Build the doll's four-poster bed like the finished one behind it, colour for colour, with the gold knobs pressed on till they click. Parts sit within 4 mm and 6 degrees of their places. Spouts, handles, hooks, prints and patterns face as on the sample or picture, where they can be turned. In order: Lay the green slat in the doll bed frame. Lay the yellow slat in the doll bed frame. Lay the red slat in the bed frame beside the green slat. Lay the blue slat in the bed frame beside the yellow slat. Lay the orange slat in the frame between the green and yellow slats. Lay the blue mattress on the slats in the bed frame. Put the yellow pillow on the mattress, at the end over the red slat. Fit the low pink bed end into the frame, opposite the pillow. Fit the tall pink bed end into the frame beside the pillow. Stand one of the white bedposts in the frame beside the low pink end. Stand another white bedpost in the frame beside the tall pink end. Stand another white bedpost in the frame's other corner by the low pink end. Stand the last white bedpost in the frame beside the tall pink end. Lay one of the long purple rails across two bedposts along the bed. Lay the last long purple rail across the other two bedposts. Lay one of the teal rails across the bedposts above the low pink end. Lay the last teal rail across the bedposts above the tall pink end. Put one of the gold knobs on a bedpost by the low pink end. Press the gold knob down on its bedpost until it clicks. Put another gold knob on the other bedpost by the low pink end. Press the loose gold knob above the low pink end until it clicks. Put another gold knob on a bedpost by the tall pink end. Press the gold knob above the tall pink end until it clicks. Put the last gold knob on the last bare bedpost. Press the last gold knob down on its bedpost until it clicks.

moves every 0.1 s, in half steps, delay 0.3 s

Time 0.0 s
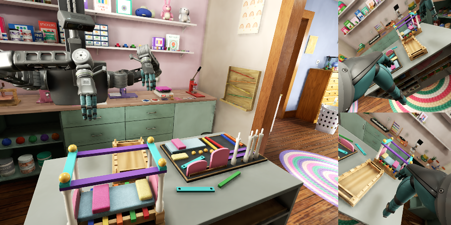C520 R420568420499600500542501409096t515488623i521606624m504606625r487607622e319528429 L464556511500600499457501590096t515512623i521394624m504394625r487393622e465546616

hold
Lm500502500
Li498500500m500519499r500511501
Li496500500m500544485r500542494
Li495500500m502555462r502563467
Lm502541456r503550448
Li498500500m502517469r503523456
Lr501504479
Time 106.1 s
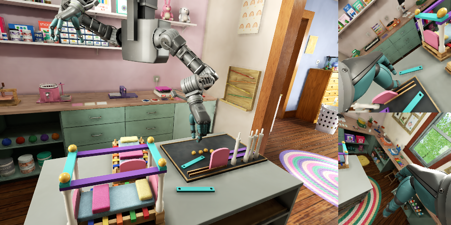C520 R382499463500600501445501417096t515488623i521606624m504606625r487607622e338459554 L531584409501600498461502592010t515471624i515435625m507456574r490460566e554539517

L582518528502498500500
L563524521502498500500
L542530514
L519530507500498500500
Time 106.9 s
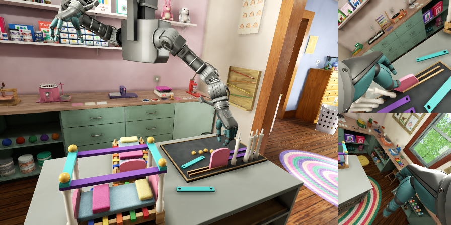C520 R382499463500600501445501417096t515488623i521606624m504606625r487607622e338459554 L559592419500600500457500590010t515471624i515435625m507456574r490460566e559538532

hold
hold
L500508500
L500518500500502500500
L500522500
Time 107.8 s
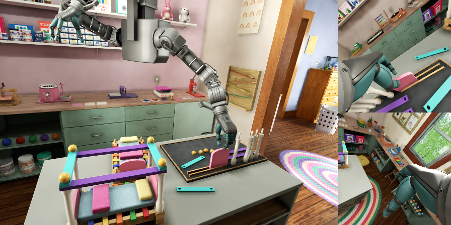C520 R382499463500600501445501417096t515488623i521606624m504606625r487607622e338459554 L559597419500600500458500591010t515471624i515435625m507456574r490460566e558539532

L500518500
hold
hold
L500500500
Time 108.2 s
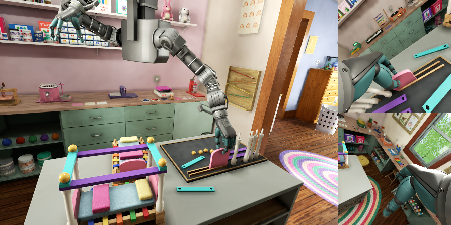C520 R382499463500600501445501417096t515488623i521606624m504606625r487607622e338459554 L559602419500600500458500591010t515471624i515435625m507456574r490460566e556541532

hold
Lt500495500i500504500
hold
Li500504500
Lt500496500i500505500
Lt500496500
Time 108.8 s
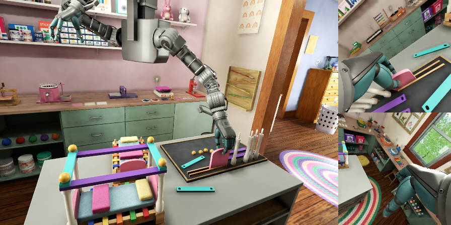C520 R382499463500600501445501417096t515488623i521606624m504606625r487607622e338459554 L559603419500600500458500591009t515470624i515436625m507456574r490460566e556541531

Lt500496500i501505500
Lt500499500i500501500
Lt500496498i501505498m500500499r500500499
Lt501492497i502509497m500500497r500500497
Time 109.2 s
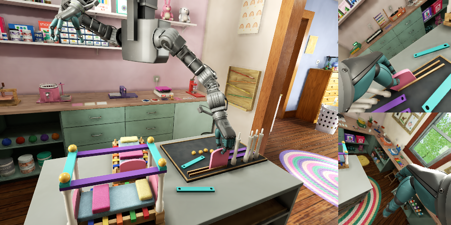C520 R382499463500600501445501417096t515488623i521606624m504606625r487607622e338459554 L559603419500600500458500591001t515465624i516441626m507456574r490460566e556541531

hold
Lt501492498m500500497r500500497
Lm500500497r500500497
Lm500500497
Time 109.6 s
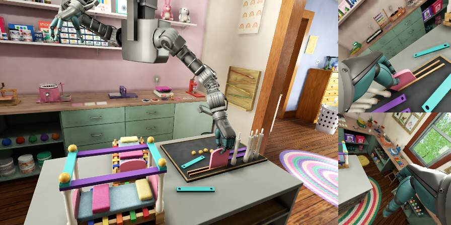C520 R382499463500600501445501417096t515488623i521606624m504606625r487607622e338459554 L559603419500600500458500591000t515464624i516443625m507456572r490460564e556541531

Li500508497m500500497r500500497
hold
L500498500m500500497r500499497
L500482500e510490502
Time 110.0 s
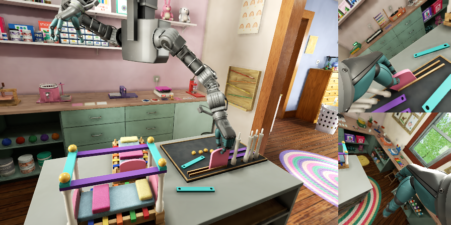C520 R382499463500600501445501417096t515488623i521606624m504606625r487607622e338459554 L559603419500600500458500591000t516464624i517443625m507456569r490460561e556541531

L498466500m500500497r500499498
L489456502498500500500
L476458507m500499497r500499499
L453460516498502500500
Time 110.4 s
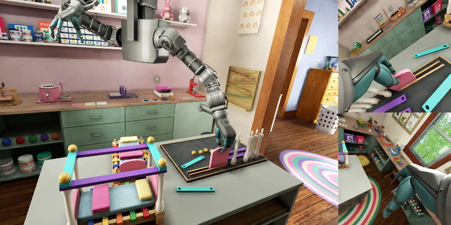C520 R382499463500600501445501417096t515488623i521606624m504606625r487607622e338459554 L559600419500600500458500591000t516464624i516443625m507456566r490459557e557540532

L432460519496504499500
L414466523496504499500r499499499e494506515
L406468525496502499500e493508511
L404468525494502499500e490512508
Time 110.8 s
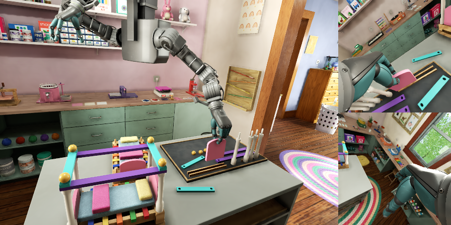C520 R383499463500600501445501417096t515488623i521606624m504606625r487607622e338459554 L552591421500600498459502591000t516464624i516443625m507455563r490458556e558539534

L403472527494504499500e489514504
L403476527494504499500e488514497
L403476527494504499500
L401476526496504499500
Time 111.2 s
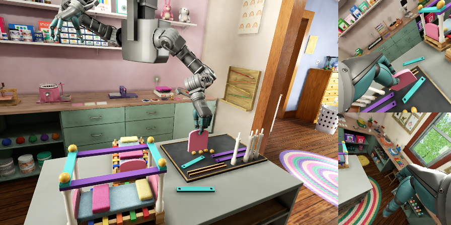C520 R382499463500600501445501417096t515488623i521606624m504606625r487607622e338459554 L531584426501600494461506592000t516464624i516443625m507455563r489457555e556542537

L401478526497504497500
L401482526495504497500e481516469
L401484526494504499500e478516464
L403486527496504499500e470522462
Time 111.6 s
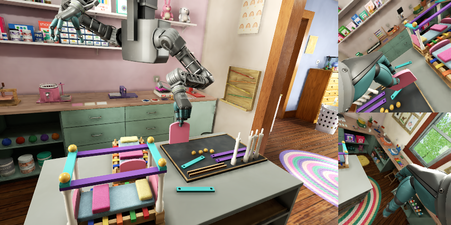C520 R382499463500600501445501417096t515488623i521606624m504606625r487607622e338459554 L510579432503599490464511593000t516464624i516443625m507455563r489457555e553545535

L401488526496504499500e460526460
L399490528494504499500e452528458
L399492528494504499500e446530460
L401496526494504499500e436532464
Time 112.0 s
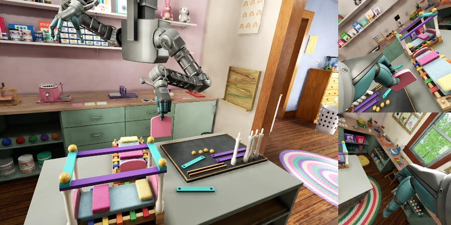C520 R382499463500600501445501417096t515488623i521606624m504606625r487607622e338459554 L488576437504599485467515593000t516464624i516443625m507455563r489457555e547550528

L402504524496504499500e431532469
L410518524496502499500e435530479
L423530521496502499500
L447544516498502500500
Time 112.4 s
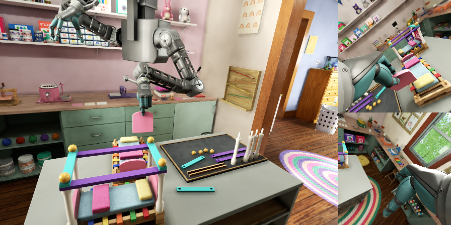C520 R382499463500600501445501417096t515488623i521606624m504606625r487607622e338459554 L466574443506598481469520593000t516464624i516443625m507455563r489457555e535556519

L467550509
L487542503500502500500
L496528501
L502514500
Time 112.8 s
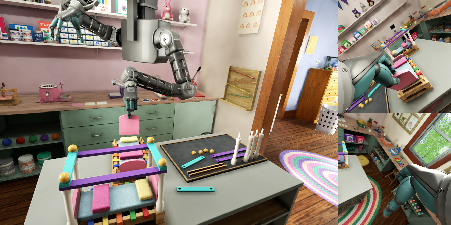C520 R382499463500600501445501417096t515488623i521606624m504606625r487607622e338459554 L451582447506597478471522593000t516464624i516443625m507455563r489457555e523562517

hold
L500500498
hold
L500500500
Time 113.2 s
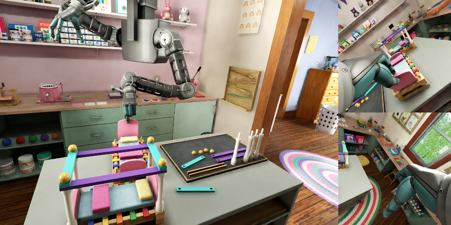C520 R382499463500600501445501417096t515488623i521606624m504606625r487607622e338459554 L450587447506597478472522593000t516464624i516443625m507455563r489457555e523563518

hold
hold
hold
L500502498
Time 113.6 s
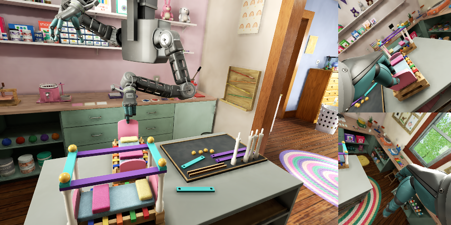C520 R382499463500600501445501417096t515488623i521606624m504606625r487607622e338459554 L450587447506597478471522593000t516464624i516443625m507455563r489457555e523563518

L501504496499500498500
L502506492
L500506492499498498500
L501506494
